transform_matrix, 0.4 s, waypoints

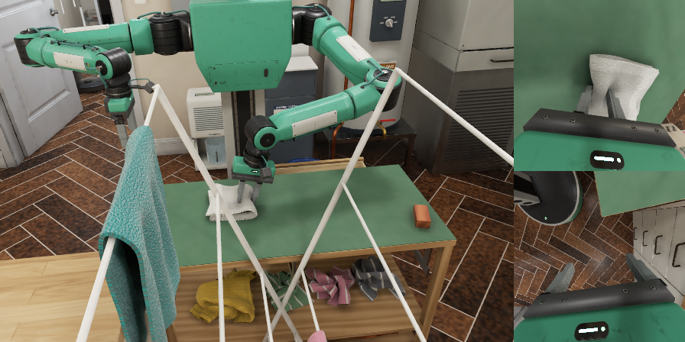R 392 -362 1008, 0 -1 -100, 100 -2 0, 100. L 560 -39 861, -1 -23 -97, -2 -97 23, 29. Base. Camera 1498 -81 1531, -85 7 -53, 10 99 -4
right matrix: 0.018 1.000 -0.003 0.392 1.000 -0.018 -0.005 -0.362 -0.005 -0.003 -1.000 1.008; gripper: 0.100
left matrix: 1.000 -0.018 -0.006 0.560 -0.019 -0.973 -0.230 -0.039 -0.001 0.230 -0.973 0.861; gripper: 0.029
base: 0.000 0.000 0.000

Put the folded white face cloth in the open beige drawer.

right matrix: 0.018 1.000 -0.003 0.392 1.000 -0.018 -0.005 -0.363 -0.005 -0.003 -1.000 1.008
left matrix: 1.000 -0.018 -0.006 0.560 -0.019 -0.958 -0.286 -0.044 -0.001 0.286 -0.958 0.860; gripper: 0.023
